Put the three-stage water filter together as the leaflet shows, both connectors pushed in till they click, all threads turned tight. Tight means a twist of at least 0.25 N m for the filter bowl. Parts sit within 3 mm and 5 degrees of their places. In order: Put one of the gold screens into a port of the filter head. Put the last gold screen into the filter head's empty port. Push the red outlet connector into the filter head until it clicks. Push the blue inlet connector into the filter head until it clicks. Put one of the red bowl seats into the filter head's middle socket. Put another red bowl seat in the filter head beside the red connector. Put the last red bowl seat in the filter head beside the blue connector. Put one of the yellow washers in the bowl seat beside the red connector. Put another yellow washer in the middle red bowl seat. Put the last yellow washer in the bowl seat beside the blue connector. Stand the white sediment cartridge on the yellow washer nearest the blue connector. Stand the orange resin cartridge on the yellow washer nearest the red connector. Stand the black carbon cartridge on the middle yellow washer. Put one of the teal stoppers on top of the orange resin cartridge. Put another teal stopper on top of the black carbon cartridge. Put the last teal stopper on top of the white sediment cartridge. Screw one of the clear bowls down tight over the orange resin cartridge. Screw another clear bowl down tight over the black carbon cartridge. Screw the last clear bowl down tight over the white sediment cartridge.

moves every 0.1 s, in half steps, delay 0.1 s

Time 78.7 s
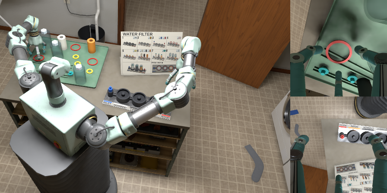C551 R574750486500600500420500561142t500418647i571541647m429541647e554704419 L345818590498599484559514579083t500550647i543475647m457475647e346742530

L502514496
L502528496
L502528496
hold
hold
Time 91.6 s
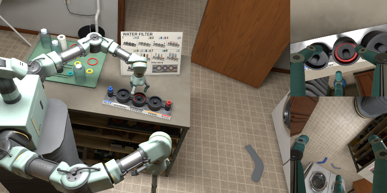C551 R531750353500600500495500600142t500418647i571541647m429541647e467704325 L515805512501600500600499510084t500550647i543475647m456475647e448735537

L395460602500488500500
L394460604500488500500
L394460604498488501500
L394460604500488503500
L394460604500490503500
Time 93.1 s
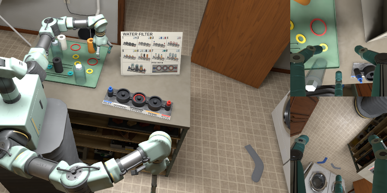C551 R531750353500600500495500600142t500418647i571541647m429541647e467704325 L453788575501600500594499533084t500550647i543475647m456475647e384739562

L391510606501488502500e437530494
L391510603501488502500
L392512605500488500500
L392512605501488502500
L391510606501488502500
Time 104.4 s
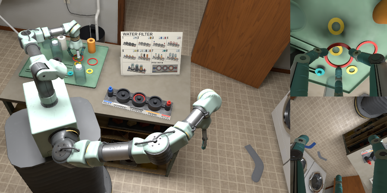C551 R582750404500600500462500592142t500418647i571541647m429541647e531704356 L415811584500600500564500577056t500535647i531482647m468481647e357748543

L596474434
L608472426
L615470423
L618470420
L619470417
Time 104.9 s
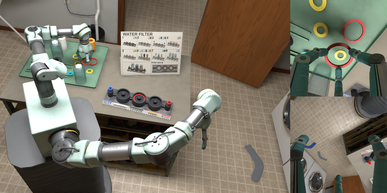C551 R582750404500600500462500592142t500418647i571541647m429541647e531704356 L436807570500600501564500577056t500535647i531482647m468481647e370742550

L619470417
L619470417e618446528
L619470417
L618470420500498500500
L618472420
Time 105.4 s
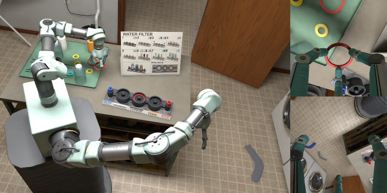C551 R582750404500600500462500592142t500418647i571541647m429541647e531704356 L458802556500600501564500577056t500535647i531482647m468481647e388734555

L620482419
L621492417
L620500416
L620504416
L620508416
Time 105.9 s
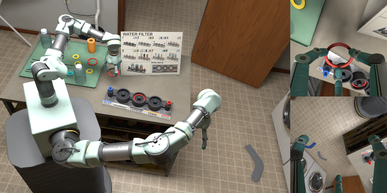C551 R582750404500600500462500592142t500418647i571541647m429541647e531704356 L484799540499600501564500577056t500535647i531482647m468481647e420726555

L621508417
L621508417e639500453
L621508417e638502443
L621508417
L620510416
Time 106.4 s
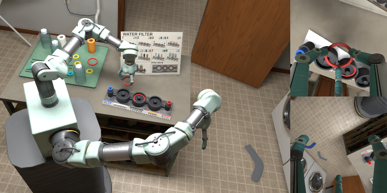C551 R583750404500600500462500592142t500418647i571541647m429541647e531704356 L509801524499600500564500577056t500535647i531482647m468481647e447726546

L619510417
L620508419
L620508419
L618510420
L605516426499498498500
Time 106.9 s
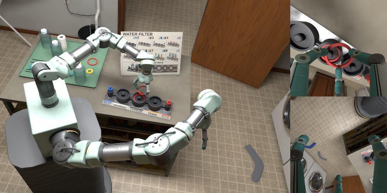C551 R583750403500600500462500592142t500418647i571541647m429541647e531704356 L533804508499600500564500577056t500535647i531482647m468481647e470729529

L589520437
L562528455
L536530474500500497500
L515524490
hold
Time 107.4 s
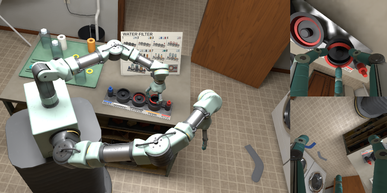C551 R583750403500600500462500592142t500418647i571541647m429541647e531704355 L548808498499600500563501578056t500535647i531482647m468481647e481734516

L497504500
hold
hold
hold
hold
hold
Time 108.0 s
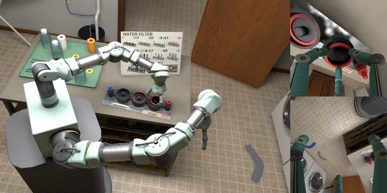C551 R583750403500600500462500592142t500418647i571541647m429541647e531704355 L549810498500600500563500578056t500535647i531482647m468481647e481735516

L494498502
hold
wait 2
L494502500
L494508500
L494510500
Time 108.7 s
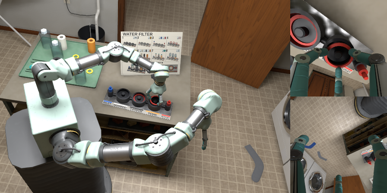C551 R583750403500600500462500592142t500418647i571541647m429541647e531704355 L548811498500600500563500578056t500535647i531482647m468481647e481736516

L494510500
L494508500
L494508500
hold
hold
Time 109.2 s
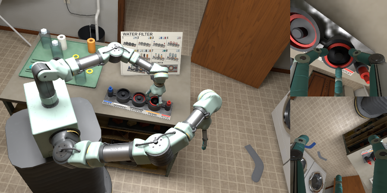C551 R583750403500600500462500592142t500418647i571541647m429541647e531704355 L548813498500600500563500577056t500535647i531482647m468481647e481737516

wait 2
Lt500492498i489506497m511506497
Lt500501499i498501498m502501498
Lt500511500i509495500m493496500
Lt500515500i512493500m489493500
Li512493500
hold
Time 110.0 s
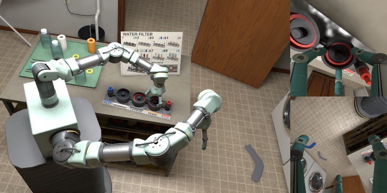C551 R583750403500600500462500592142t500418647i571541647m429541647e531704355 L548813498500600500563500578076t500547647i539477647m460477647e481737516

Li502499500
Lm499500500
L496488501
L490472503
L471458509
L443454520
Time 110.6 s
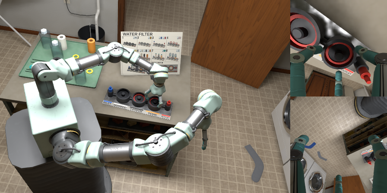C551 R583750403500600500462500592142t500418647i571541647m429541647e531704355 L548811498500600500563500578084t500550647i543475647m457475647e480735518

L411462531
L386474545
L371482555
L365488560
L365492563
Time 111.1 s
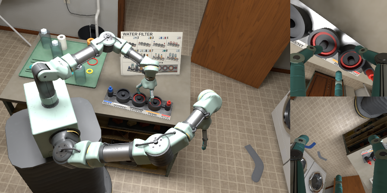C551 R583750403500600500462500592142t500418647i571541647m429541647e531704355 L532806504501600500563499578084t500550647i543475647m457475647e468730531

L364494566
L367494569
L371494573
L373494577
L377492581501498502500
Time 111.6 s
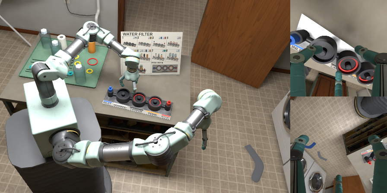C551 R582750403500600500462500592142t500418647i571541647m429541647e531704356 L506805518501600500563500578084t500550647i543475647m457475647e443728548

L378494585
L381492588e370502529
L385496593e369508522
L389498595e373510514
L393506599
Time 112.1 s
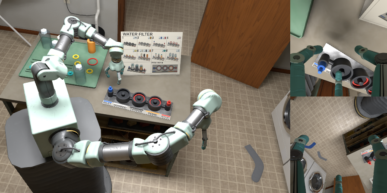C551 R582750404500600500462500592142t500418647i571541647m429541647e531704356 L480804537500600500562499578084t500550647i543475647m457475647e411729556

R497498497 L397514601
L400522604
L404526606
L406528609
L410528611500498500500
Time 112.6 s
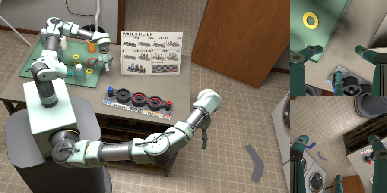C551 R582750404500600500462500592142t500418647i571541647m429541647e531704356 L460808558500600500562500578084t500550647i543475647m457475647e389735555

L414528615
L417526618
L424526612
L434528601
L450528583
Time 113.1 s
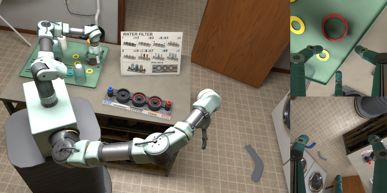C551 R582750404500600500462500592142t500418647i571541647m429541647e531704356 L445813579500600499562500579084t500550647i543475647m457475647e381739553

L464530557
L480526532
hold
hold
hold
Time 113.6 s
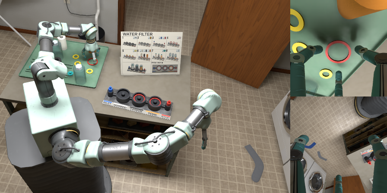C551 R582750404500600500462500592142t500418647i571541647m429541647e531704356 L438819590500600500562500579084t500550647i543475647m457475647e381740553

L497498497
hold
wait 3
L500494494
hold
hold
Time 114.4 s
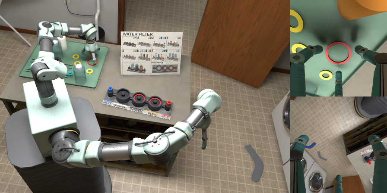C551 R582750404500600500462500592142t500418647i571541647m429541647e531704356 L438820590500600500562500579084t500550647i543475647m457475647e381740553

hold
L500496497
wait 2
L500514497
L499530496
L499530496
hold
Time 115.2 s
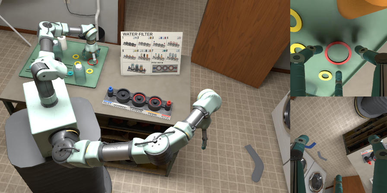C551 R582750404500600500462500592142t500418647i571541647m429541647e531704356 L439822590500600500562500579084t500550647i543475647m457475647e382740554

hold
hold
hold
Lt500496500i496502500m504502500
Lt500495500
Lt500495500i496502500m504502500
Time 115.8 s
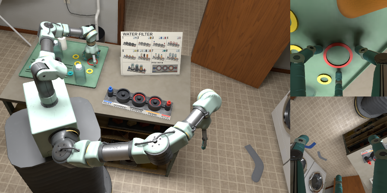C551 R582750404500600500462500592142t500418647i571541647m429541647e531704356 L439824590500600500562500579080t500548647i541476647m458476647e383740554

Lt500495500i496503500m504502500
Lt500495500i496503500m504502500
Lt500495500i495503500m505503500
Lt500495500i495502500m505503500
Lt500495500i495502500m505503500
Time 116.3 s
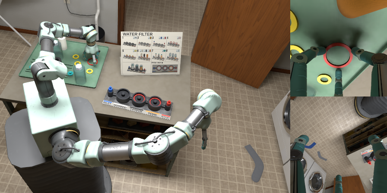C551 R582750404500600500462500592142t500418647i571541647m429541647e531704356 L439824590500600500562500579067t500541647i536480647m463479647e383740554

Lt500495500i495503500m505503500
Lt500495500i495503500m505503500
L499498498t500495500i495503500m501500500
Lt500499499i498501499m502501499
Lt500496499i494504498m507503498
Lt500492498i489506497m511506497
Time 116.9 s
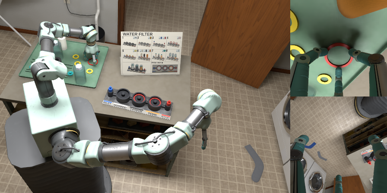C551 R582750404500600500462500592142t500418647i571541647m429541647e531704356 L439824590500600500562500579056t500535647i532482647m468482647e383740554

Lt500490497i487508496m514508496
L499494498
L500490497
L500474494
L505460488500502500500
L518446469500504500500
L537442448500508500500
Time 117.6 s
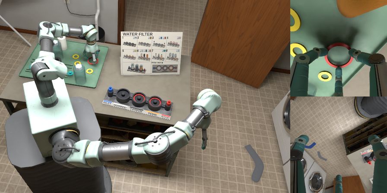C551 R582750404500600500462500592142t500418647i571541647m429541647e531704356 L439821589500600500562500578056t500535647i532482647m468482647e382740554

L554442422500512500500
L567448406500514500500
L575450394500516500500
L577452390500516500500
L577452387500516500500e559474510
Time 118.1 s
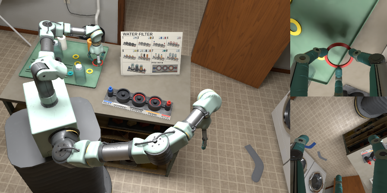C551 R582750404500600500462500592142t500418647i571541647m429541647e531704356 L451811574500600500568500573056t500535647i532482647m468482647e383738554

L577452387500516500500e569468510
L578454388500516500500
L577456390500516500500
L577460387498516501500
L579464386498518501500
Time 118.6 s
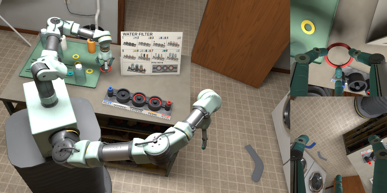C551 R582750404500600500462500592142t500418647i571541647m429541647e531704356 L468801550500600501577499564056t500535647i532482647m468482647e399732556

L580468384498518501500
L580472384499518498500
L580478384499518498500
L579490383499518498500
L579506386500516500500e628490472
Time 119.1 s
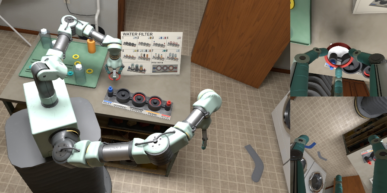C551 R582750404500600500462500592142t500418647i571541647m429541647e531704356 L483797530500600500583500555056t500535647i532482647m468482647e415728555

L574528392500516500500e625502467
L562548410500512500500
L547562431499510498500
L528560455499506498500
L513550476
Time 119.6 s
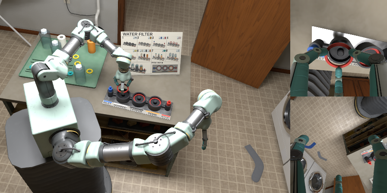C551 R583750403500600500462500592142t500418647i571541647m429541647e531704356 L497806511499600500588500547056t500535647i532482647m468482647e440730549

L504532489
hold
hold
L499500498
hold
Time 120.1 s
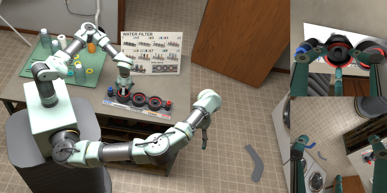C551 R582750403500600500462500592142t500418647i571541647m429541647e531704356 L498810510500600500589500546056t500535647i532482647m468482647e442732549

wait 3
L497498500
hold
hold
L494504500
L493508501
L493510501
L494510500
L496508498
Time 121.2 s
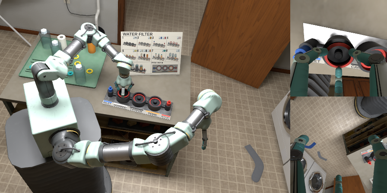C551 R582750403500600500462500592142t500418647i571541647m429541647e531704356 L497812510500600500589500547056t500535647i532482647m468482647e441733549

L497508497
hold
L499502498
hold
hold
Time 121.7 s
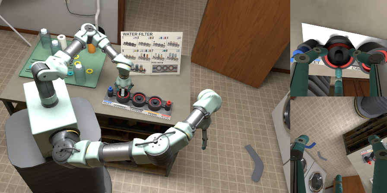C551 R582750403500600500462500592142t500418647i571541647m429541647e531704356 L497813510500600500589500546056t500535647i532482647m468482647e441734549

hold
Lt500492498i489506497m511506497
Lt500501500i498501499m503501499
Lt500511500i508495500m493495500
Lt500515500i512493500m489493500
Lt500513500m488493500
Lt500506500m494497500
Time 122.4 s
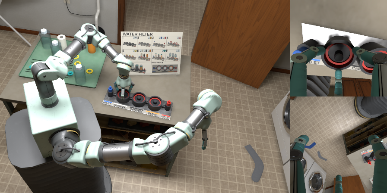C551 R582750403500600500462500592142t500418647i571541647m429541647e531704356 L497813510500600500589500546076t500547647i540477647m461477647e441734549

hold
hold
L499488498
L499470498
L499462498
hold
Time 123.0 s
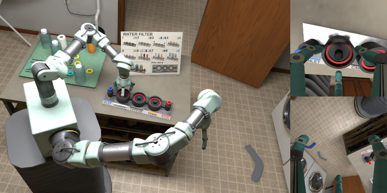C551 R582750403500600500462500592142t500418647i571541647m429541647e531704356 L497811510500600500588500547084t500550647i543475647m457475647e441733549

hold
hold
L497496500
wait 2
L491486511t500492500i493504500m507504500
L482476526t500488500i490506500m510506500
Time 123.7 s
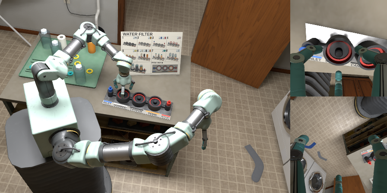C551 R582750403500600500462500592142t500418647i571541647m429541647e531704356 L497809510500600500589500546083t500550647i543475647m457475647e440732549

L469462550t500488500i490506500m510506500
L456456572t500497499i496502499m504502499
L442452592t500494499i491505498m509505498
L429454605t500498500i498501500m502501500
L422470612500502500500t500495499i495503499m505503499
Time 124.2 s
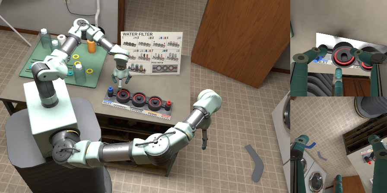C551 R582750403500600500462500592142t500418647i571541647m429541647e531704356 L491803520500600500589500546058t500538646i532481646m468482646e430729553

L415492612t500500501i501499501m498499501e387506518
L408512610e387514512
L403522609t500502501
L400526604
L394526601
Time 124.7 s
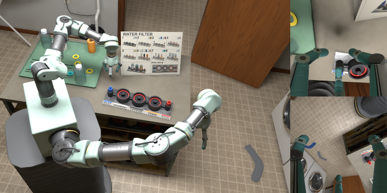C551 R582750404500600500462500592142t500418647i571541647m429541647e531704356 L473802545500600500589500546055t500536647i531482647m469482647e401731556

L390526593
L385526590
L383526584
L380526581
L378526575
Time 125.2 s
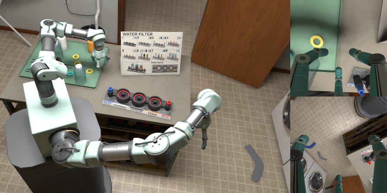C551 R582750404500600500462500592142t500418647i571541647m429541647e531704356 L451807564500600500589500546056t500536647i531482647m469482647e379739553

L374526571
L369526565e415540462
L369526559e419536461
L380526550500502500500
L395528540
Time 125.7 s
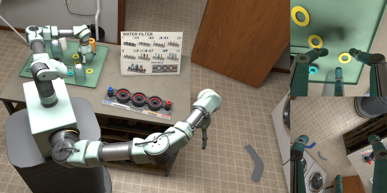C551 R582750404500600500462500592142t500418647i571541647m429541647e531704356 L426813577500600500589500546056t500536647i531482647m469482647e361746545

L423530527
L451530516
L472522508
hold
L494502500
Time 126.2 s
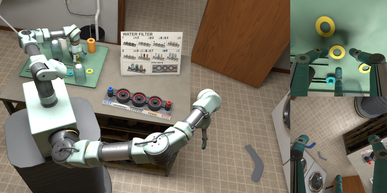C551 R582750404500600500462500592142t500418647i571541647m429541647e531704356 L413819582500600499589500545056t500536647i531482647m469482647e356748542

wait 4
L500496497
hold
hold
L500514494
L500530494
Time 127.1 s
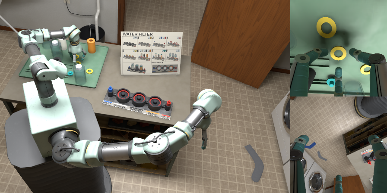C551 R582750404500600500462500592142t500418647i571541647m429541647e531704356 L413820582500600500589500545056t500536647i531482647m469482647e356748542

L499532496
hold
hold
hold
hold
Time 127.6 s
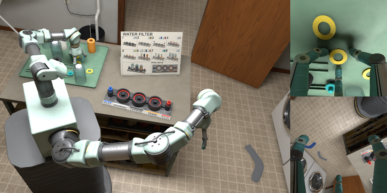C551 R582750404500600500462500592142t500418647i571541647m429541647e531704356 L413824582500600500589500545056t500536647i531482647m469482647e357748542

Lt500495500i496503500m504502500
Lt500494500i495503500m505503500
Lt500494500
Lt500494500i495503500m505503500
Lt500494500i495503500m505503500
Lt500494500i495503500m505503500
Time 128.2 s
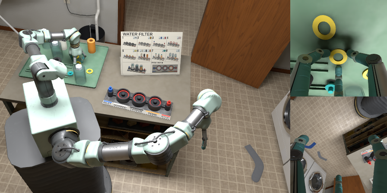C551 R582750404500600500462500592142t500418647i571541647m429541647e531704356 L413824582500600500589500545043t500529647i526485647m474485647e357748542

Lt500494500i495503500m505503500
Lt500494500i495503500m505503500
Lt500494500i500500499m505503500
Lt500494499m501501499
Lt500498499i497502499m504502498
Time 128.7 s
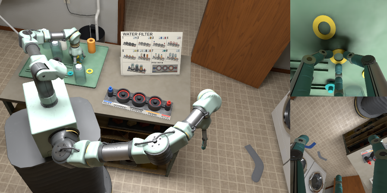C551 R582750404500600500462500592142t500418647i571541647m429541647e531704356 L413824582500600500589500545029t500519647i521488646m479487647e357748542

L499500498t500495497i492505497m508505496
Lt500492496i488507496m512508495
Lt500490496i486508495m514509494
hold
L499496498i486507494m514508494
L500490497
L500476497e499504498
L505456493
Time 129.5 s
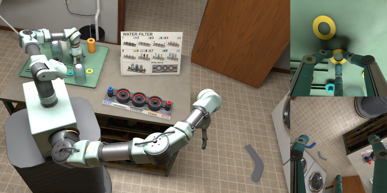C551 R582750404500600500462500592142t500418647i571541647m429541647e531704356 L413824582500600500589500545029t500520647i520488647m479488647e357748542

L518432484
L533412474
L553398463
L567390456
L579390448
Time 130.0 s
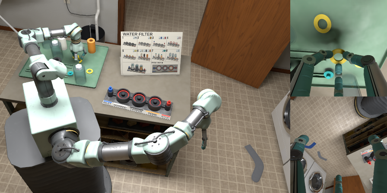C551 R582750404500600500462500592142t500418647i571541647m429541647e531704356 L419809579500600500589500545029t500519647i520488647m479488647e359745543

L587396442
L599420434
L609448428
L617478421500500500500
L621496417
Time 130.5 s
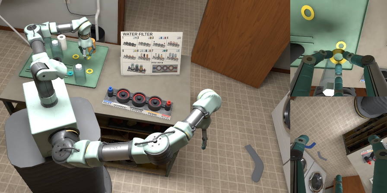C551 R582750404500600500462500592142t500418647i571541647m429541647e531704356 L436794569500600500589500545029t500519647i520488647m479488647e368741549

L623506416
L623508416e624466528
L623510416e632464522
L624510418e639468515
L623510419
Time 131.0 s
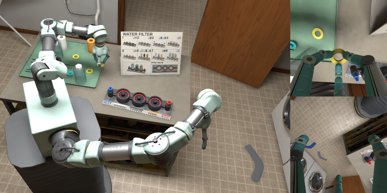C551 R582750404500600500462500592142t500418647i571541647m429541647e531704356 L463795552500600500589500545029t500519647i520488647m479488647e395733556

L623508419
L624510418
L624510418
L624510418
L624510418
